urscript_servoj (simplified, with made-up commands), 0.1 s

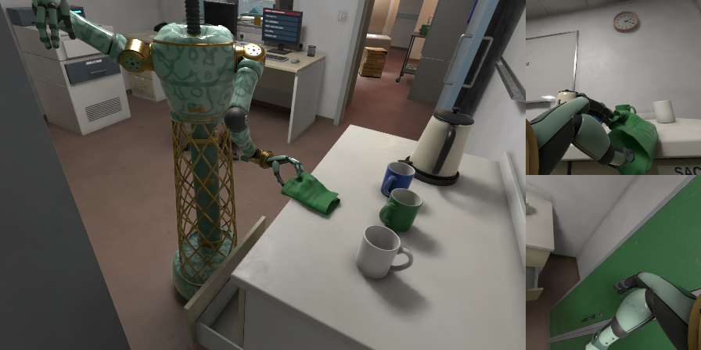R joints 161 60 73 96 108 101 -145, 339 -262 1300, 0 0 -100, 100 0 0, 81, tips 13 -10 103, 18 89 104, 3 90 105. L joints 59 -17 -17 99 70 105 78, 318 297 900, 88 27 -40, -7 -75 -66, 50, tips 13 -8 105, 17 -70 105, 3 -71 105. Torso joints 771. Camera 1094 84 1440, -82 13 -56, 12 99 6
right: servoj([2.8057, 1.0488, 1.2688, 1.6744, 1.8771, 1.7544, -2.5331])
right: rq_move(0)
right: set_thumb([0.013, -0.010, 0.103])
right: set_index([0.018, 0.089, 0.104])
right: set_middle([0.003, 0.090, 0.105])
left: servoj([1.0295, -0.3000, -0.2913, 1.7329, 1.2197, 1.8293, 1.3670])
left: rq_move(97)
left: set_thumb([0.013, -0.008, 0.105])
left: set_index([0.017, -0.070, 0.105])
left: set_middle([0.003, -0.071, 0.105])
set_torso([0.771])

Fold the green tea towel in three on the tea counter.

left: servoj([1.0151, -0.3194, -0.3323, 1.7149, 1.2048, 1.8254, 1.2125])
left: rq_move(85)
left: set_index([0.017, -0.074, 0.105])
left: set_middle([0.003, -0.072, 0.105])
